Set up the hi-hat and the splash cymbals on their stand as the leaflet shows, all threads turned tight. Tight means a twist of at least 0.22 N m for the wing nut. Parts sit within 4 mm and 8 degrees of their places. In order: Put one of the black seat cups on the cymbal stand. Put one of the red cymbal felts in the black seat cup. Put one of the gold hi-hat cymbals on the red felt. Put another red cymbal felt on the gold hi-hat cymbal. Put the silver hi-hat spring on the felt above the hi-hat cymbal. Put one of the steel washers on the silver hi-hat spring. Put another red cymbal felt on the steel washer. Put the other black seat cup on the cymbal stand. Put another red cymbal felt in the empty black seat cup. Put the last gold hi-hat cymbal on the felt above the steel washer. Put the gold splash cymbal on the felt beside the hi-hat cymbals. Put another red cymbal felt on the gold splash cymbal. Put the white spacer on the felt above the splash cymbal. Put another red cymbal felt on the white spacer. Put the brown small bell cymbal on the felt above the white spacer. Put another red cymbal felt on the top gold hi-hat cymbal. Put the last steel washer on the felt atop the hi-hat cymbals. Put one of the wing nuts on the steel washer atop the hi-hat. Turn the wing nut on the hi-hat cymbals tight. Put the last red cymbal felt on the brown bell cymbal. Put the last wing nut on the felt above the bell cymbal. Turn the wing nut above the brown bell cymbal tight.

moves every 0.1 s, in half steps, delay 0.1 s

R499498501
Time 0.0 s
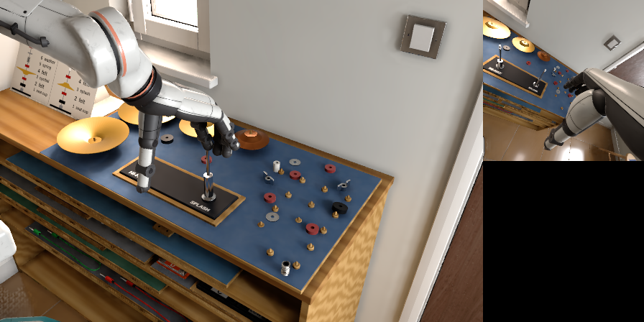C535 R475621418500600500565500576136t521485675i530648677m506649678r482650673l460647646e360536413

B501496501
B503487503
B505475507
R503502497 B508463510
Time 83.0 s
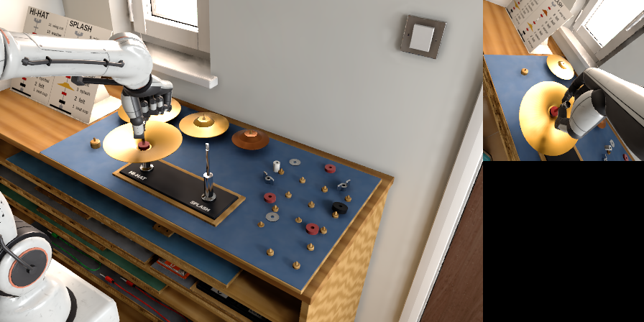C535 R441656498500600503499497600003t525549654i526582656m509564589r485561579l469559572e393565378

R501548499
R500536497501502499500
R500518497
R500506497
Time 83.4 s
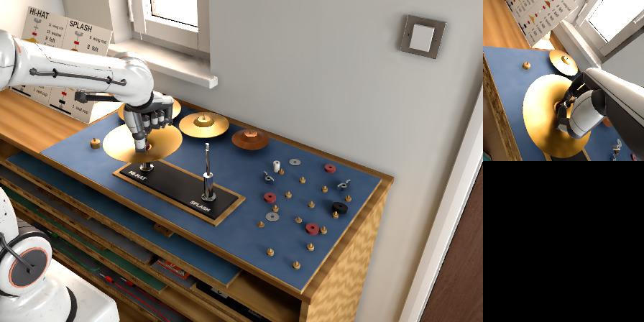C535 R441665498500600503500497600003t525549654i526582656m509564589r485561579l469559572e395565381

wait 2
Rt501503499i501497499
R501500499t500501500i500499500
R501498499t500499500i500501500
R506496500t500498500i500501500
R528486506t500498500i500502500
R556476512t500497500i500502500
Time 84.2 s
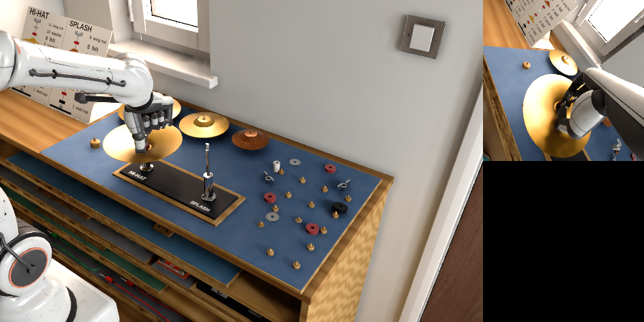C535 R441665498500600503500497600005t525547654i526584656m509564589r485561579l469559572e395565381

R585472518t500493500i499508500m500499504r500499502l500499502
R600474522t499489502i498512500m500499508r501495505l501496504
R607482524t499492501m500499508r500498509l501497507
R609490523500500500500m500500509r500499505l501499504
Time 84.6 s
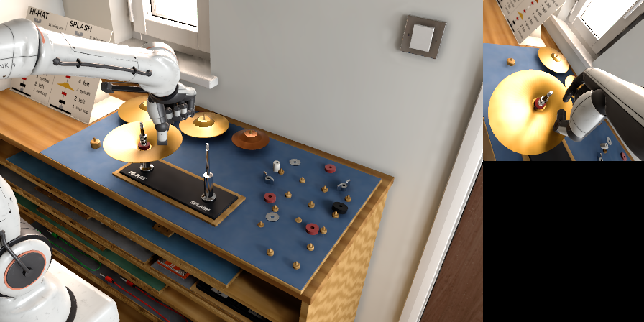C535 R458660502500600503500497600015t525541655i525591656m509563593r486559582l469557574e401564390

R610496521m500499508r500500504l501500503
R610502521m500499507r500500503l501500502
R606510520
R606516517r500500503l500500502
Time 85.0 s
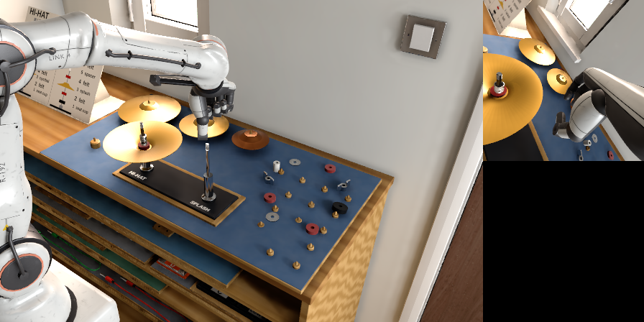C535 R482659507499600503500497600022t524536655i524596656m509562604r486557588l470556579e416566404

R606522514r500500503l500500502
R605526513r500500503l500500503
R605532513r500500503
R603538511l501500502
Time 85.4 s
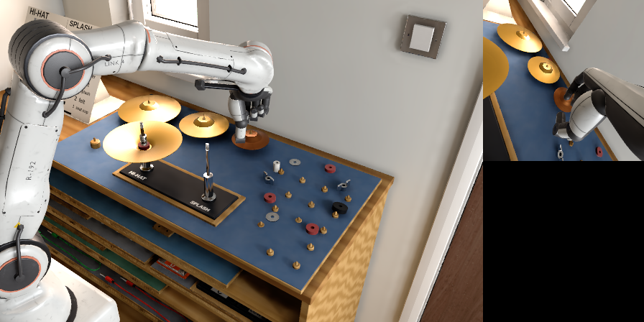C535 R505663510499600503500497600021t524536655i524597656m509562605r486557592l469556582e432573414

R600544505
R595546503
R589548500
R582548498
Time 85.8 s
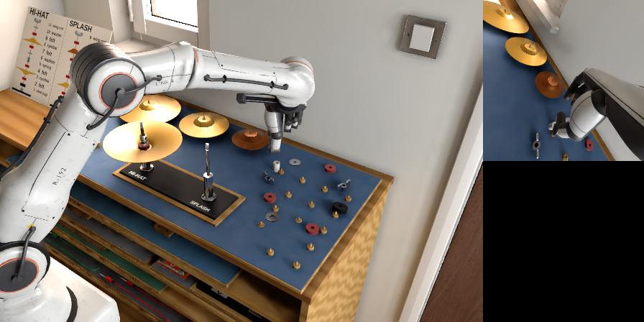C535 R527673512499600503500497600021t524536655i524597656m509562605r486557594l470555584e449585422

R558536499
R534522498
R516510499
R507504499
